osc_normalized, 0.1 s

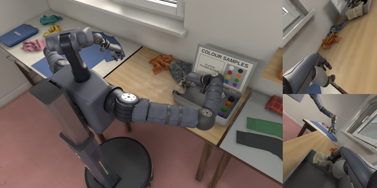R 527 -269 87, 2 39 -92, 4 92 39, 0, tips 16 44 122, 24 57 125, 5 55 124, -10 43 56, -22 42 51. L 499 272 102, 1 -1 -100, -76 65 -2, 9, tips 15 -30 124, 15 -64 125, 6 -44 74, -10 -40 66, -21 -39 59. Base. Camera -259 -649 1006, 47 47 -75, 61 -79 -11

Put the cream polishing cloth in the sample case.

[-0.001, -0.005, -0.022, 0.018, 0.004, 0.001, 1.00, 0.000, 0.000, 0.000, 0.000, 0.000, 0.000, 0.000, 0.000, 0.000, 0.000, 0.000, 0.000, 0.000, 0.000, 0.000, 0.000, 0.000, 0.000, 0.000, 0.000, 0.000, 0.81, 0.000, 0.000, 0.000, 0.000, 0.000, 0.000, 0.000, 0.000, 0.000, 0.000, 0.000, 0.000, 0.000, 0.000, 0.000, 0.000, 0.000, 0.000]
